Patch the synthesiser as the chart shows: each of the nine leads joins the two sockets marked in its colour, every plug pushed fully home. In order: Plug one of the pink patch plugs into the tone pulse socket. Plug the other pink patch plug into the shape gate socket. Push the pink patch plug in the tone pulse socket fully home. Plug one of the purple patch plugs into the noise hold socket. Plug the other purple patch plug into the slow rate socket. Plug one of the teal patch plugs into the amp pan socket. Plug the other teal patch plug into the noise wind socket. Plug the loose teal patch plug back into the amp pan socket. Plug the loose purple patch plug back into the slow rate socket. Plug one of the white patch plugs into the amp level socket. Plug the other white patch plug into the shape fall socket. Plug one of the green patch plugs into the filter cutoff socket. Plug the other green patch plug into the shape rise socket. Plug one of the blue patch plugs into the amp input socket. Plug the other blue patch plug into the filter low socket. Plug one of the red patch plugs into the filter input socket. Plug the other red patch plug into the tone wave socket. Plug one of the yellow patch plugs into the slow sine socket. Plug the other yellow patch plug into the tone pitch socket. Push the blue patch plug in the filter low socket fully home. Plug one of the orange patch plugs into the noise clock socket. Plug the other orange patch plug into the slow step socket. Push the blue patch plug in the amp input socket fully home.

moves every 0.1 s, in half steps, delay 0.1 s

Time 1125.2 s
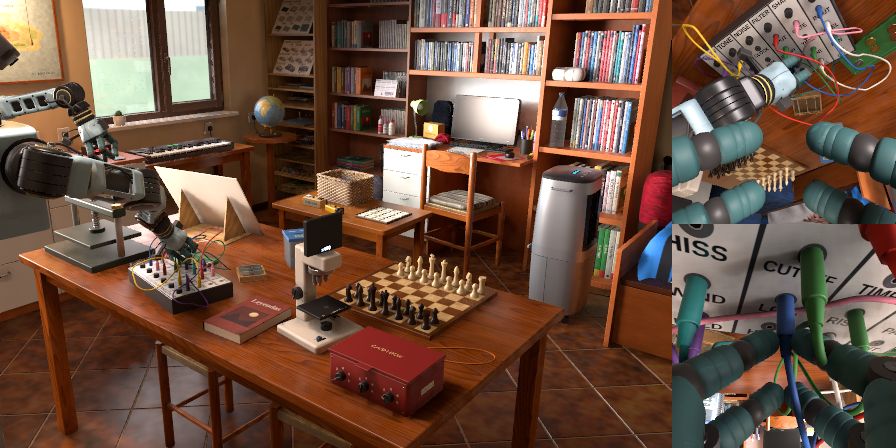C517 R383664711532577556414500550010t519487630i519513630m481510630r481490630e381586614 L334586699544590504492500600020t519518609i519482609m481482609r481518609e236553697

R495462484t500495501i500508501
R489442478t500497501i500503501e538456496
R485430473t500499500i500499500
R483426471t500501500i500497500
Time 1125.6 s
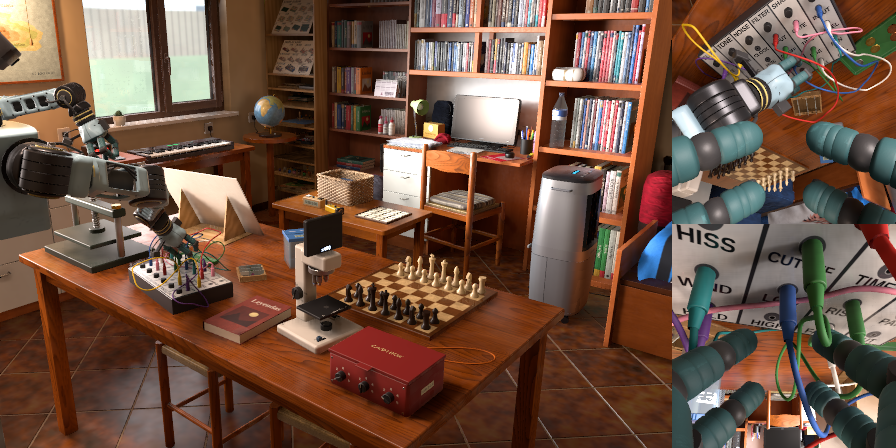C517 R382659709532576556414500550031t519477631i519524631m481521631r481479631e386582613 L334586699544590504492500600020t519518609i519482609m481482609r481518609e236553697

R487434473t500502500
R489446480t500502500
R495466486
hold
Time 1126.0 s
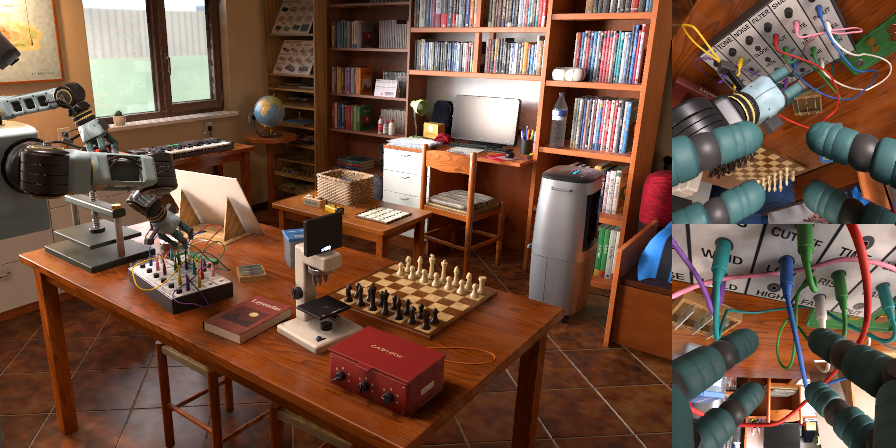C517 R380648705532576556414500550027t519478631i519521631m481521631r481479631e393574611 L334586699544590503492500600020t519518609i519482609m481482609r481518609e235553697

hold
hold
hold
hold
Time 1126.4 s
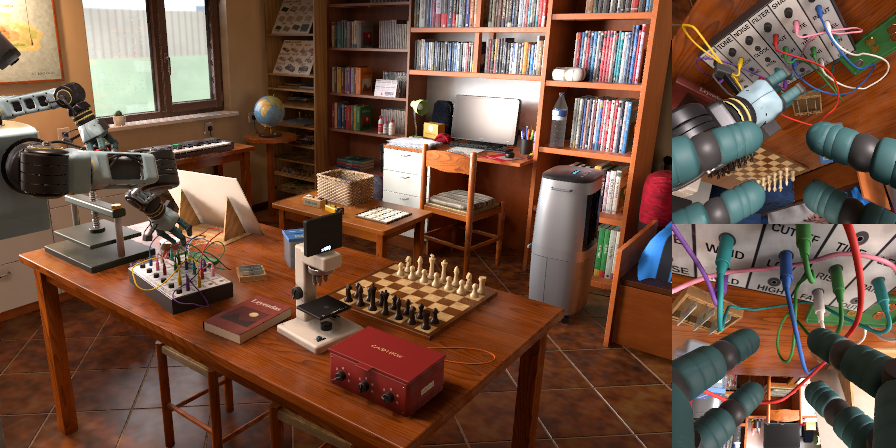C517 R379646705532576556414500550026t519479631i519521631m481521631r481479631e393573611 L334586699544590504492500600020t519518609i519482609m481482609r481518609e235553697

hold
hold
hold
hold
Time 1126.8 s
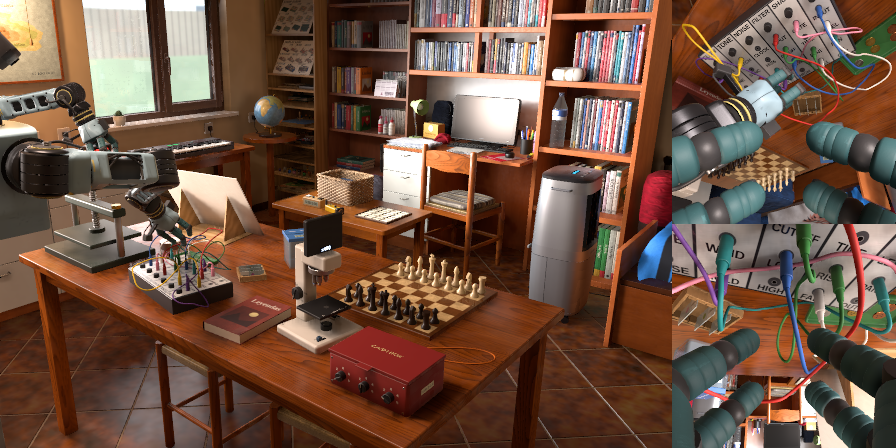C517 R379646705532577556414500550026t519479631i519521631m481521631r481479631e393573611 L334586699544590504492500600020t519518609i519482609m481482609r481518609e236553697

hold
R489460476t500492500i500508500m500509500r500491500
R480424453500498500500t500489500i500511500m500511500r500489500
R487400429496492502500t500491500e558428460 L504500492
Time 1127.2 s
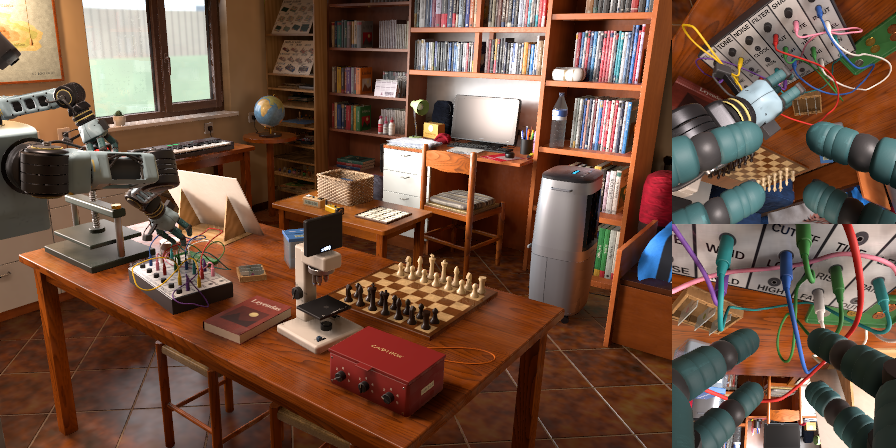C517 R379645704532577556414500550029t519477631i519522631m481522631r481478631e394572611 L334586699544590504492500600020t519518609i519482609m481482609r481518609e236553697

R504400414494486502500 L513502483
R522408401490480504500 L536512461
R534414393488474504500 L558522444
R541418392486472503500 L569526435
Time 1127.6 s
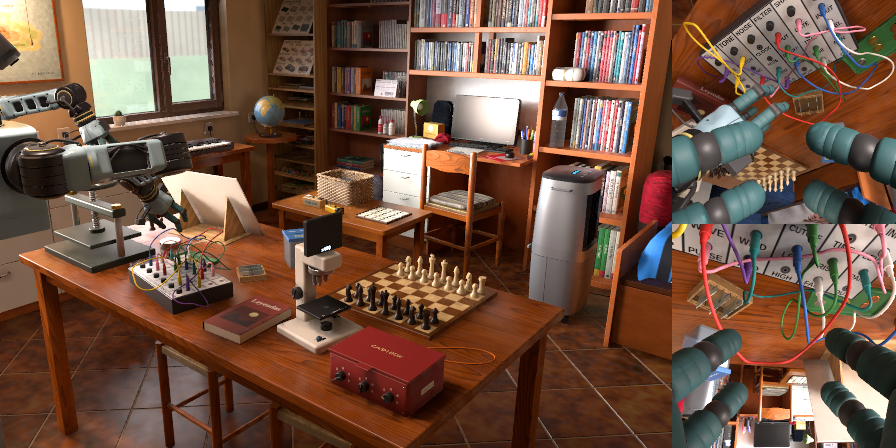C517 R378629691528578556410500544047t519468631i519532631m481531631r481469631e405560602 L336587697544590504492500600020t519518609i519482609m481482609r481518609e238552698

R543418392486470503500 L563522441
R541418390484472503500e547444378 L540514460
R539418389484472503500e537450373
R539418389484470503500
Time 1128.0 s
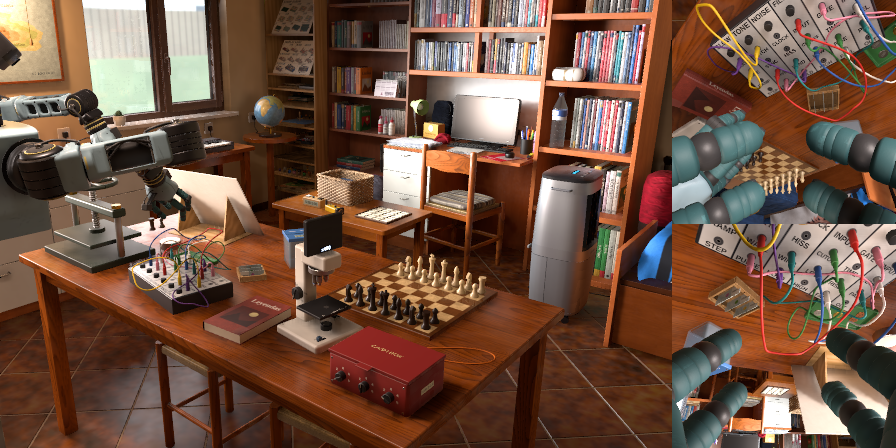C517 R385615674517582554404501529048t519468631i519532631m481532631r481468631e416551582 L347591688543590504492500600020t519518609i519482609m481482609r481518609e248550701

R539418391486470503500
R541418392486470503500
R540422394486472503500
R534432407486474503500
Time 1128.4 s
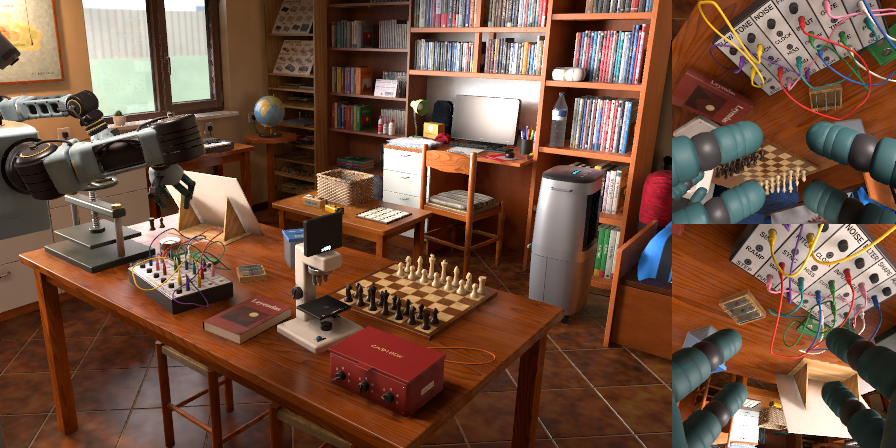C517 R392602655507587550401501513048t519468631i519532631m481532631r481468631e420545559 L347591687544590504492500600020t519518609i519482609m481482609r481518609e249550701

R525446427490480504500
R514466455492486502500
hold
R500494492 L498500498
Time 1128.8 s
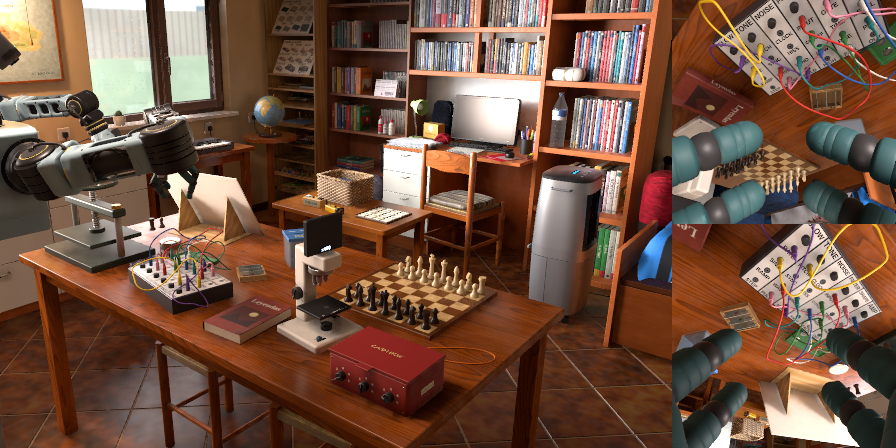C517 R397592642500589545400500500048t519468631i519532631m481532631r481468631e420546544 L347591687544590504492500600020t519518609i519482609m481482609r481518609e249550701

hold
hold
hold
L498498498
hold
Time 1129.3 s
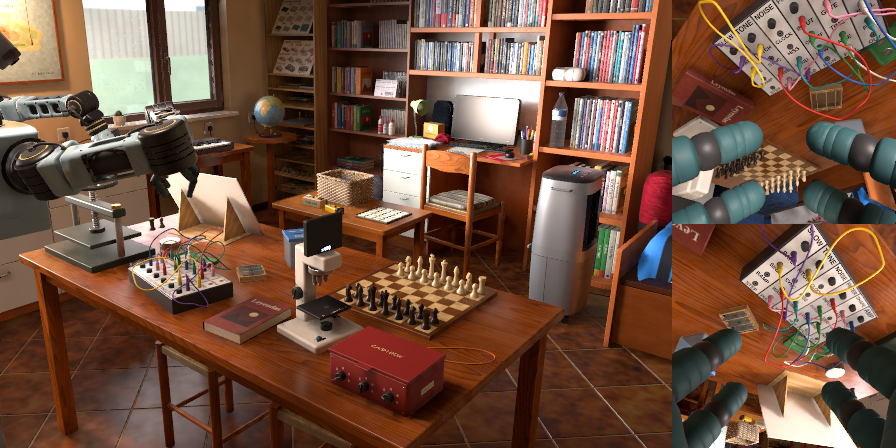C517 R397591641499590544400500499048t519468631i519532631m481532631r481468631e419546544 L347591687544590504492500600020t519518609i519482609m481482609r481518609e249550701

L496498500
hold
hold
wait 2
B503498497
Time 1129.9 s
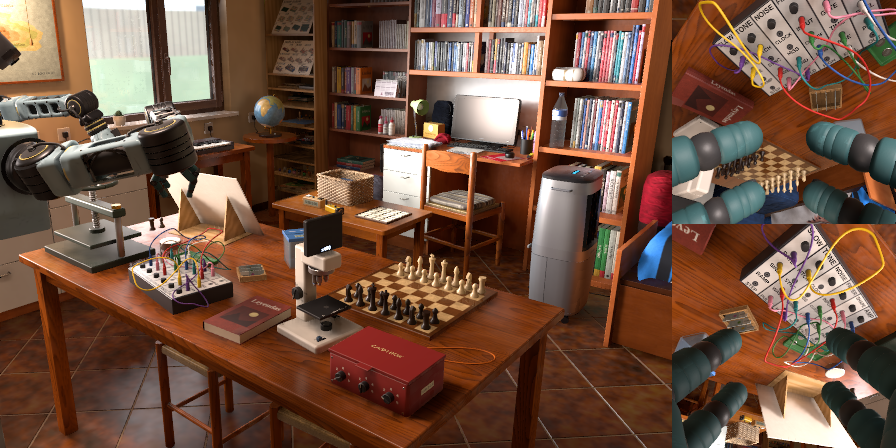C517 R397591641499590544400500499048t519468631i519532631m481532631r481468631e419546544 L347591687544590504492500600020t519518609i519482609m481482609r481518609e249550701

B508494491
B514490484
B519485478
B525481472
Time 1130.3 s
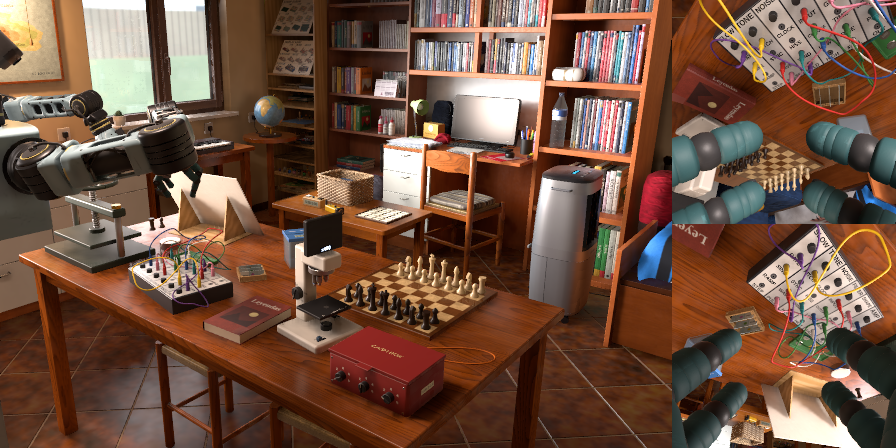C517 R401591640501590544400500501048t519468631i519532631m481532631r481468631e422546542 L352591687544590503495500600020t519518609i519482609m481482609r481518609e255550703

B530476466
L502498496 B534473460
B538469455
B542466450
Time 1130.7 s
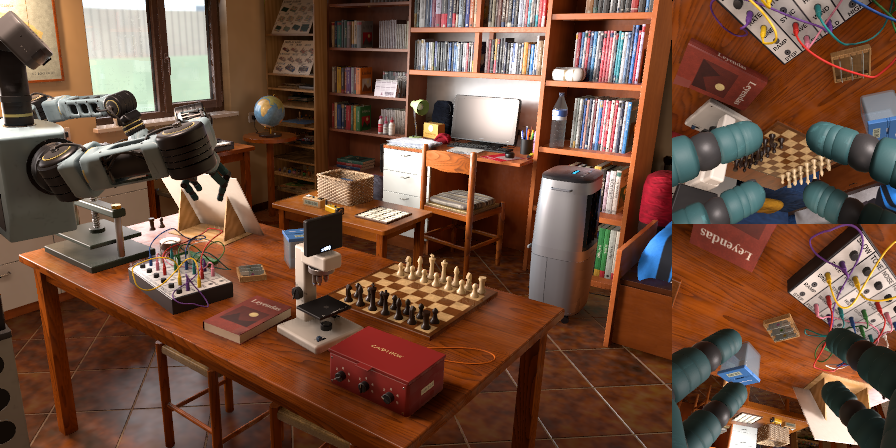C517 R422591632505590543401500511048t519468631i519532631m481532631r481468631e433546532 L378591683544590498504500600020t519518609i519482609m481482609r481518609e283550709

B546462445
B549460441
B552457439
B554455437
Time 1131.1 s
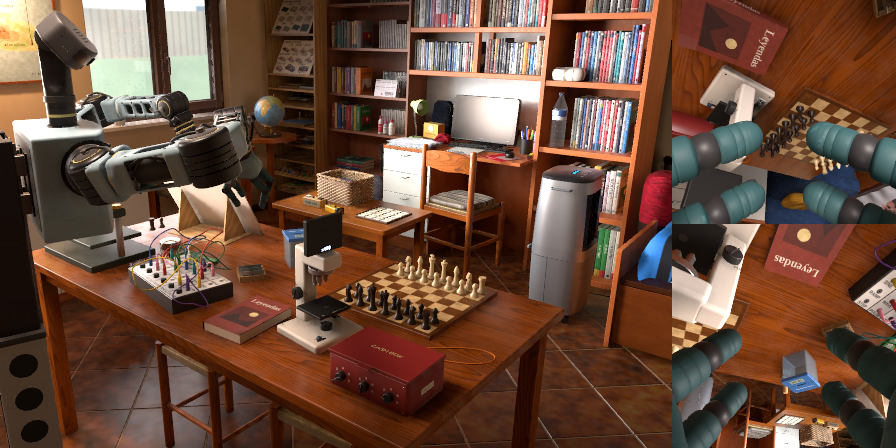C517 R453591615512590542404500527048t519468631i519532631m481532631r481468631e448546514 L418591672543590491520500598020t519518609i519482609m481482609r481518609e328550713

B556454434
B556453432
B557453432
B557453433
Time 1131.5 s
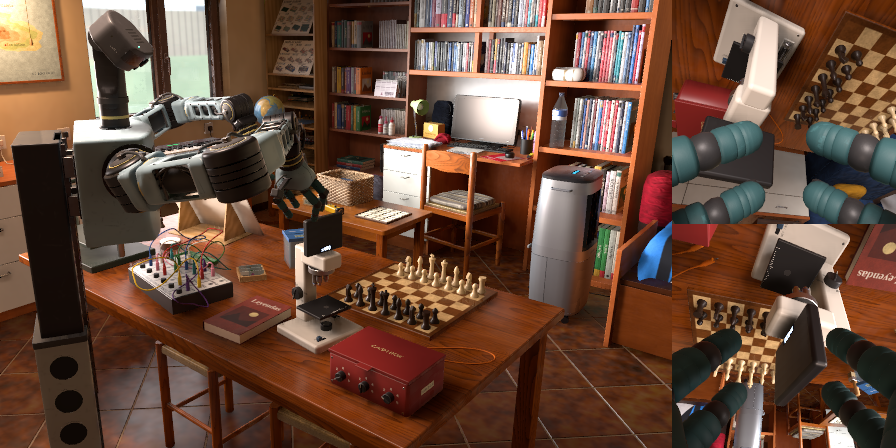C517 R487591587520590539411500545048t519468631i519532631m481532631r481468631e462546490 L463591651540590483539500592020t519518609i519482609m481482609r481518609e382550708

B556453433
B555453434
B554455436
B552458439
